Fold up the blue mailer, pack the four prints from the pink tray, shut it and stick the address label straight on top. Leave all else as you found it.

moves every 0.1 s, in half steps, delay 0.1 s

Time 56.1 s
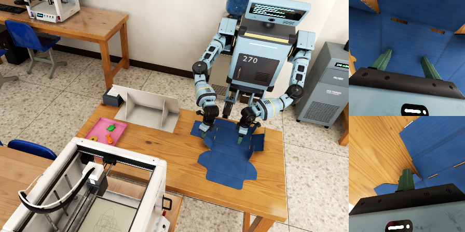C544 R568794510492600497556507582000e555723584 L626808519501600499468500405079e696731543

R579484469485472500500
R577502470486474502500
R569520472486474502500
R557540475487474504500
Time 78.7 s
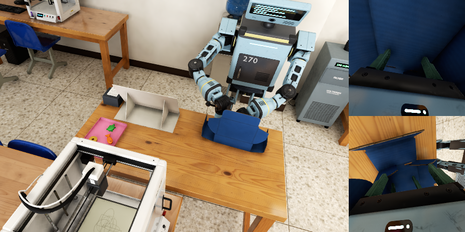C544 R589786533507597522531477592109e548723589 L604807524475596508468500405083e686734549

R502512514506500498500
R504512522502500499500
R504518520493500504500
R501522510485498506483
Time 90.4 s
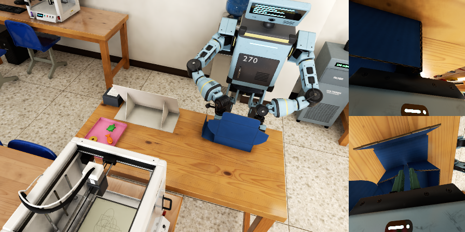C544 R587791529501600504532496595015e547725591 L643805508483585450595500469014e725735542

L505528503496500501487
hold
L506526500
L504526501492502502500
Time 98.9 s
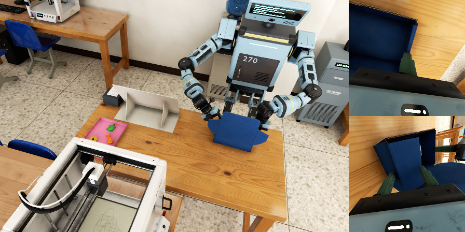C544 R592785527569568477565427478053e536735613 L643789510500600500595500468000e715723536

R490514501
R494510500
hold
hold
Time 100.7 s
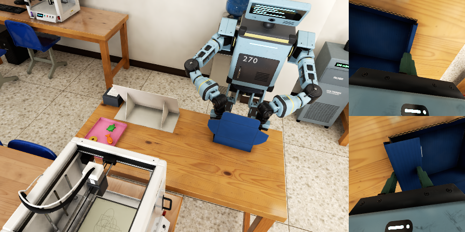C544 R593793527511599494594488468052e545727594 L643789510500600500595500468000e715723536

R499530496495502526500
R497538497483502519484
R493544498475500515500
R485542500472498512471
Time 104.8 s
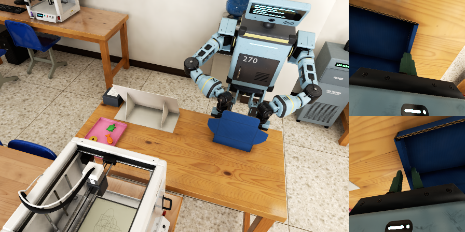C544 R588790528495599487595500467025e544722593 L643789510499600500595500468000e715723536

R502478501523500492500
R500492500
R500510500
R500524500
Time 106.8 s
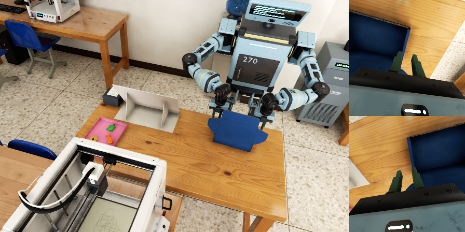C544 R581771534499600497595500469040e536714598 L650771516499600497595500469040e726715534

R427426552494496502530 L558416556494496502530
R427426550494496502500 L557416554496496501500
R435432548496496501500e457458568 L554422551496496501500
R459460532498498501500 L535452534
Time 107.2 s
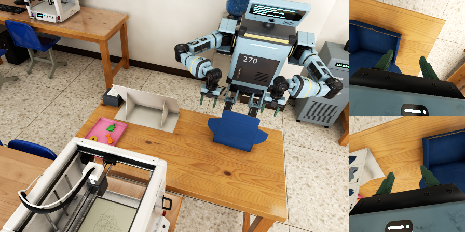C544 R566755545498600492596500472070e524705614 L662752527497600492596500472070e740707534

R487488512 L512486513
hold
R499504496 L499504498
hold
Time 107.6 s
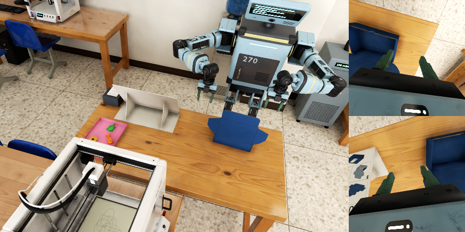C544 R564753547498600491596500472070e523704616 L663750529498600492596500473070e742706535

B500499500
B500498500
B499496500
B499495501
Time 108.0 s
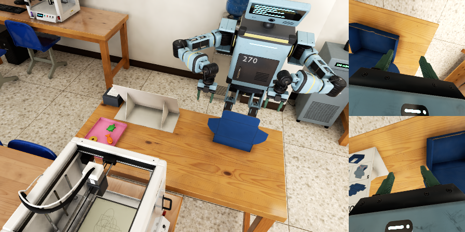C544 R564753547498600491596500472070e522704616 L663750529497600492596500472070e741706535

B499493501
B499492501
B499491501
B499489501
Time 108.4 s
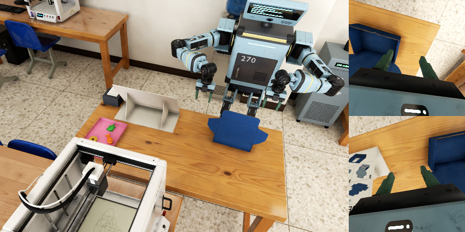C544 R561753548498600491596500473070e519704617 L660750531498600492596500473070e738706537

B498487501
B498486502
B498485502
B497483502
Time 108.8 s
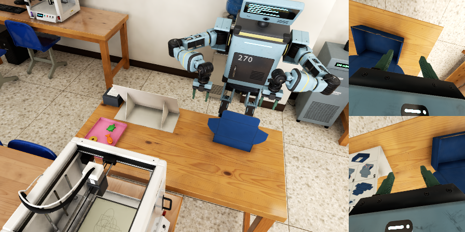C544 R555753550498600491596500473070e514704619 L655750533498600492596500473070e733706539

B497482502
B497480502
B497479503
B497478503
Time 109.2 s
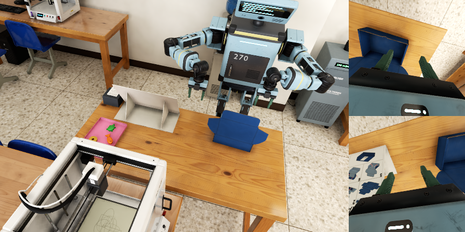C544 R549753553498600492596500474070e508704621 L649750536498600492596500474070e728706542

B497477503
B497475503
B496474503
B496473503
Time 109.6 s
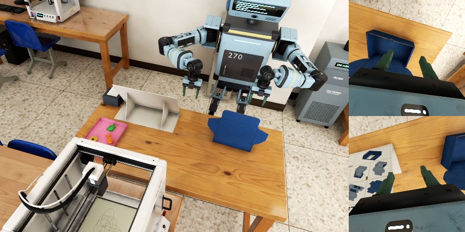C544 R539753556498600492597500475070e496704624 L639750541498600492597500475070e717706548

B496472503
B496471503
B496470503
B496468504
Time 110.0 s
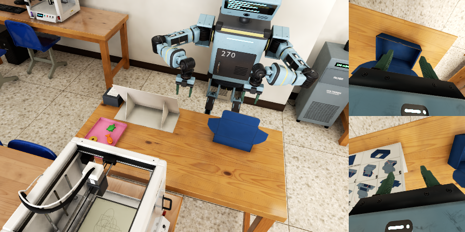C544 R529753560498600492597500475070e485704628 L628750546498600492597500476070e706706554

B496467504
B495467504
B495466504
B495465504
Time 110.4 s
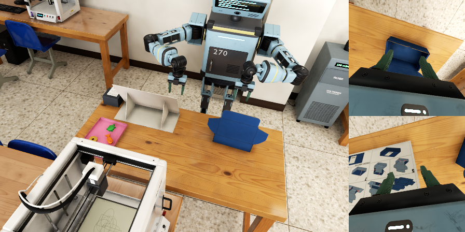C544 R516753564498600492597500477070e472704631 L616750551498600492597500477070e694706560

B495464504
B495463504
B495463505
B495462505
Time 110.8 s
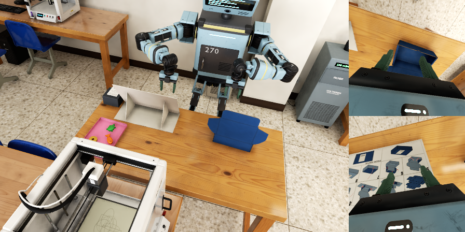C544 R504753568498600492597500478070e461704634 L604750556498600492598500478070e684706565

B495461505
B494461504
B494461504
B494460505
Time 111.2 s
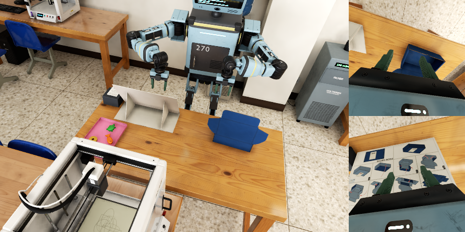C544 R490753573499600492598500479070e446704638 L590750562498600492598500479070e670706572

B495459505
B495459505
B494459505
B494459505
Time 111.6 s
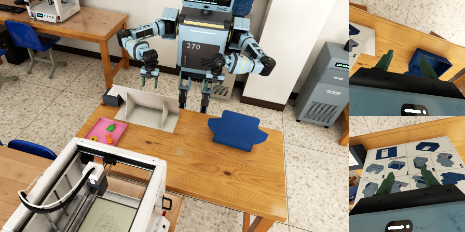C544 R472753578499600492598500481070e426704643 L573750569498600492598500481070e651706581

B494458504
B494458504
B494458505
B495458505
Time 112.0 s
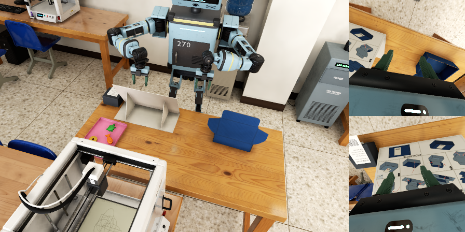C544 R456753583499600491598500482070e409704647 L557750575498600492598500482070e634706589

B495458505
B494458505
B494459505
B494459505
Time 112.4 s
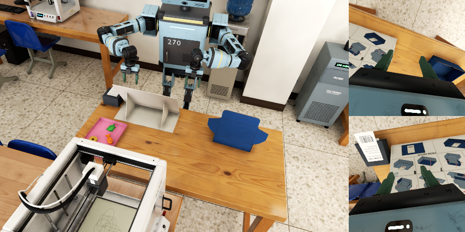C544 R441753587499600491599500484070e392704651 L541750581499600492599500484070e618706595

B494459505
B494459505
B495459505
B495460505
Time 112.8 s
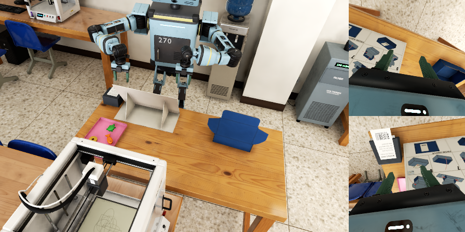C544 R425753591499600491599500485070e375704654 L526750586499600492599500485070e603706602

B495461504
B494461504
B494461504
B495462505
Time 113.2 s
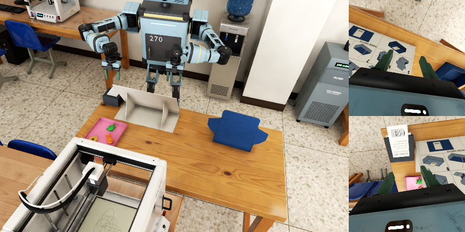C544 R410753595499600491599500486070e359704657 L511750591499600492599500487070e587706608

B495463505
B495464504
B495464504
B495465504
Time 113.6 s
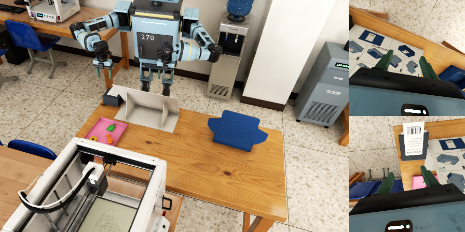C544 R398753597499600491599500487070e348704659 L498750595499600492599500488070e577706612

B495466504
B496467504
B496468504
B496469504
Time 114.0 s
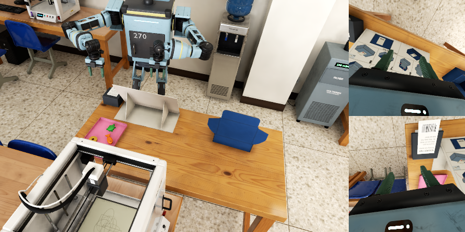C544 R383753600499600491599500489070e331704661 L484750599499600492599500489070e560706618

B496470503
B496470503
B496472503
B496473503
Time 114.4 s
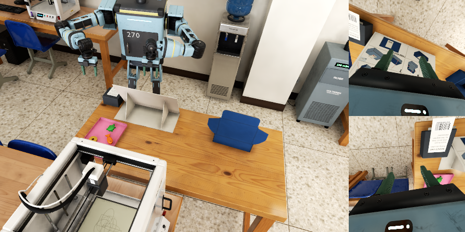C544 R371753603499600491599500490070e319704663 L472750603499600492599500490070e549706622

B496474503
B496476503
B497477503
B497478503
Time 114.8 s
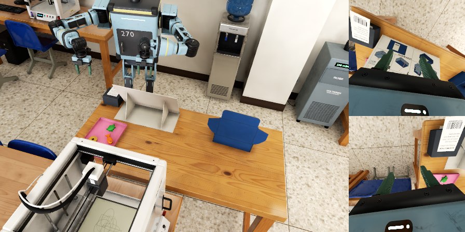C544 R363753604500600491600500491070e311704664 L464750605499600492600500491070e541706625

B497479503
B497481502
B498482502
B498484502
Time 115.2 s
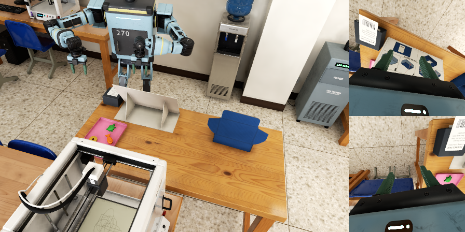C544 R354753606500600491600500491070e301704665 L455750608499600492600500492070e531706628

B498485502
B498486501
B498487501
B498489501
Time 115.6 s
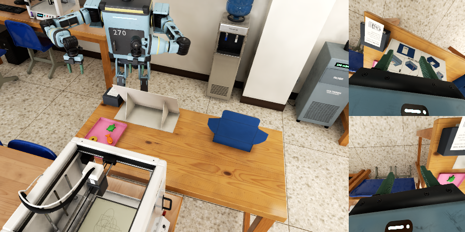C544 R349753607500600491600500492070e295704666 L450750609499600492600500492070e525706630

B499491501
R502500500 B499492501
B499494501
B499495501
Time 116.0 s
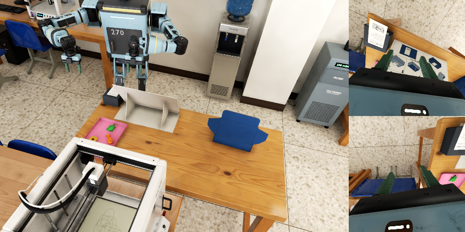C544 R346753607500600491600500492070e292704667 L447750610499600492600500492070e523706631

hold
B500498500
hold
B500498502
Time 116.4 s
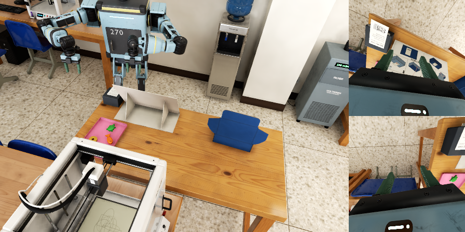C544 R345753607500600491600500492070e291704667 L446750610499600492600500492070e521706631

B500495505
B501492509
B501489511
B501487514
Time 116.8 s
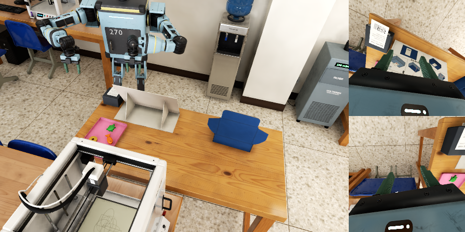C544 R344753606500600491600500494070e289704664 L445750611499600492600500495070e520706634

B501484516
B501482519
B502479522
B502477525
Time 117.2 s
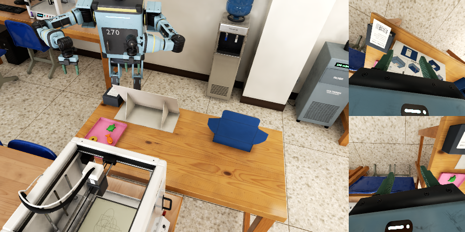C544 R343753602500600491600500500070e284704656 L443750612500600492600500500070e517706639

B503475526
B503473528
B503471531
B503469533
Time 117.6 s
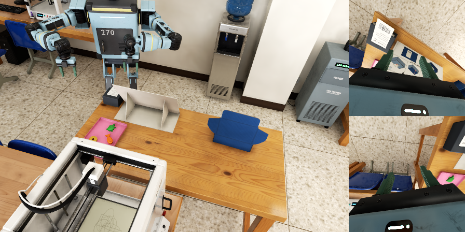C544 R341753595501600491600500509070e278704644 L440750614501600492600500509070e511706647

B503467534
B503466536
B503465538
B504463539
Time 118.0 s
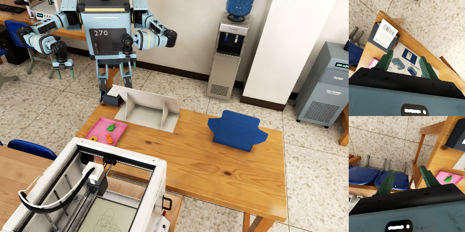C544 R339753586502600492598500519070e271704629 L435750616501600492598500519070e503706657

B504462540
B504461541
B504460541
B505460542
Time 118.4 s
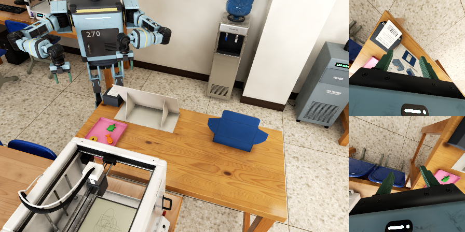C544 R338753577503600492596500530070e267704615 L431750617502600492595500530070e495706664

B505460542
B504460543
B504460543
B504460542
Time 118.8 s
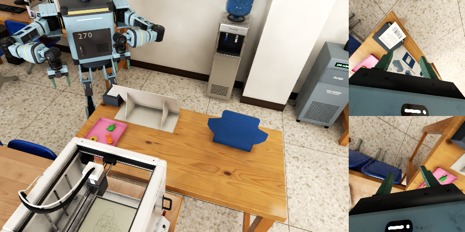C544 R339753567504600492591500541070e263704595 L425750618503600492591500542070e483706672

B504460541
B504461541
B504462540
B504463539
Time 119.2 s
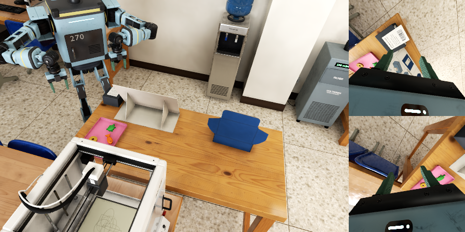C544 R340753556505600493584500554070e262704570 L419750618504600493584500554070e467706681

B504464538
B504466537
B503467535
B503469532
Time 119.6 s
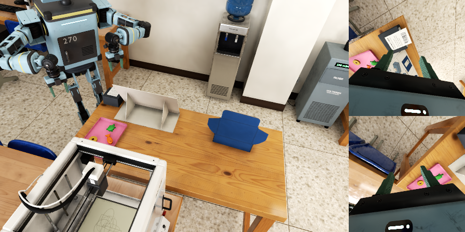C544 R343753548506600493579500562070e263704557 L415750618505600493579500562070e458706684

B503471530
B503473529
B502474527
B502476525
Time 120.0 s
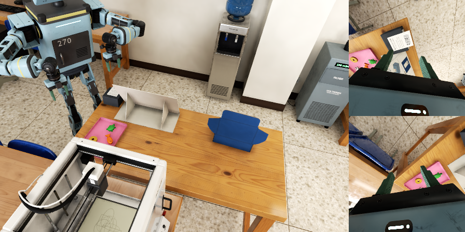C544 R345753541506600494573500569070e265704542 L411750617506600494573500569070e448706687

B502479522
B502482519
B501484517
B501487514
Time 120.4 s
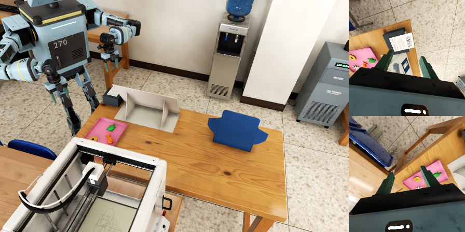C544 R348753536506600494568500573070e267704531 L408750616506600494568500573070e440706689

B501489511
B500492508
B500495506
L501500502
